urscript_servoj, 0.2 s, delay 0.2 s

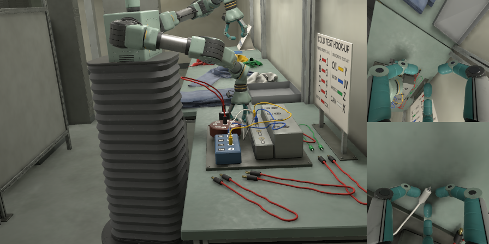R joints 78 -2 -115 70 107 -74 79, 490 53 4, 0 0 -100, 96 29 0, 34, tips 0 -25 133, 22 13 133, -22 13 133. L joints 107 56 -85 116 134 -121 -10, 476 294 371, 26 4 -97, 33 94 13, 44, tips 0 30 133, 26 -15 132, -26 -15 133. Torso joints 455. Base. Camera 635 -1711 561, -23 93 -29, 97 21 -8
servoj([1.3599, -0.0270, -2.0108, 1.2264, 1.8592, -1.2882, 1.3795]) # right
rq_move(194) # right
set_thumb([0.000, -0.025, 0.133]) # right
set_index([0.022, 0.013, 0.133]) # right
set_middle([-0.022, 0.013, 0.133]) # right
servoj([1.8720, 0.9841, -1.4838, 2.0175, 2.3412, -2.1087, -0.1706]) # left
rq_move(177) # left
set_thumb([0.000, 0.030, 0.133]) # left
set_index([0.026, -0.015, 0.132]) # left
set_middle([-0.026, -0.015, 0.133]) # left
set_torso([0.455])
set_base([0.000, 0.000, 0.0000])

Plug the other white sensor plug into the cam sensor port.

servoj([1.3507, -0.0219, -2.0187, 1.2425, 1.8382, -1.2752, 1.3932]) # right
rq_move(232) # right
set_thumb([0.000, -0.018, 0.131]) # right
set_index([0.014, 0.007, 0.130]) # right
set_middle([-0.013, 0.007, 0.130]) # right
servoj([1.8713, 0.9840, -1.4835, 2.0163, 2.3407, -2.1085, -0.1718]) # left
set_thumb([0.000, 0.031, 0.133]) # left
set_middle([-0.026, -0.015, 0.132]) # left
set_base([0.000, 0.000, -0.0002])
